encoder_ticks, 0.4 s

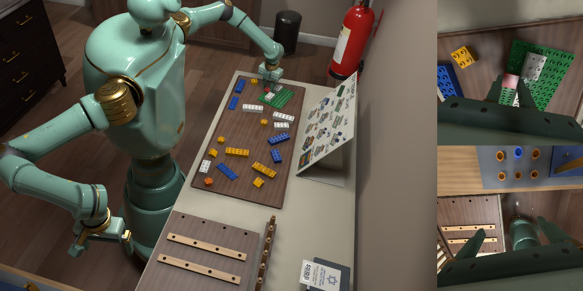R joints 106 131 -95 124 -134 118 -147, 157 -562 225, 0 0 -100, -99 -17 0, 110. L joints 78 73 -105 80 109 -68 -83, 413 527 38, 0 0 -100, 94 -33 0, 31. Torso joints 362. Base. Camera 546 -927 1091, -18 68 -72, 96 28 2
3256,3541,965,3454,524,3389,374,110,2941,2878,852,2962,3284,1271,1108,31,362,0,0,2048

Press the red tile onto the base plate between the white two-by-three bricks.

3256,3540,965,3453,524,3389,374,110,2932,2860,853,2938,3295,1273,1099,21,362,0,0,2048
